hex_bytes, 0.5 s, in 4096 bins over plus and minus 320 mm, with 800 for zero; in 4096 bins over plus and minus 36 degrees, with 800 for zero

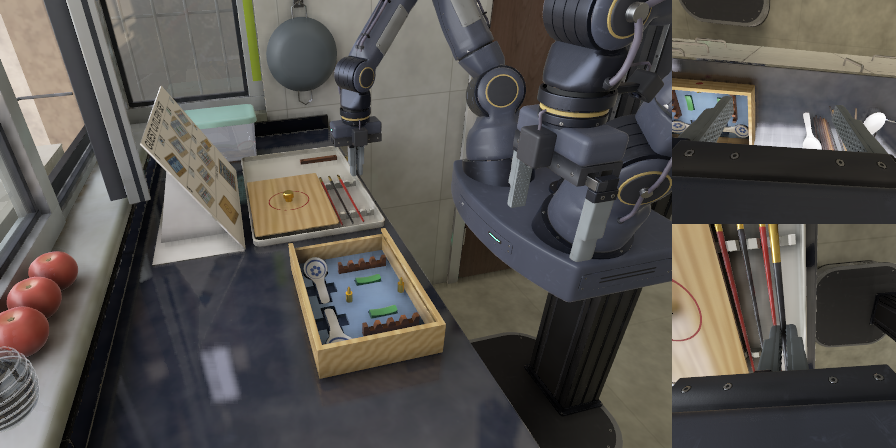R 31 465 1008, 0 100 0, 97 0 23, 5. L 232 281 452, 0 100 0, 23 0 -97, 110. Base. Camera 557, -2 52 85, 100 4 0

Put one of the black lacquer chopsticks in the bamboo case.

4AD7057C4800800800FFF7FD802801800800800000800800800
